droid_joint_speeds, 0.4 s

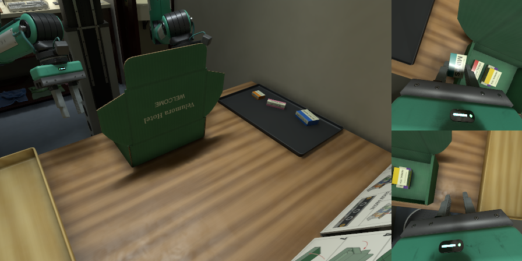R joints -7 17 -18 126 2 -87 4, 456 -210 911, 47 0 -88, 31 -94 17, 30. L joints -1 4 -20 114 -10 -92 30, 494 159 885, 40 9 -91, 20 -98 -1, 39. Torso joints 795. Base. Camera 1086 -279 1279, -64 48 -61, 58 81 4

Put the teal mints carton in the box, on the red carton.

[0.00, 0.00, 0.00, 0.00, -0.01, 0.00, 0.00, 0.72, 0.05, -0.12, -0.30, -0.44, -0.05, 0.37, -0.09, 0.70, 0.000, 0.000, 0.000, 0.000]
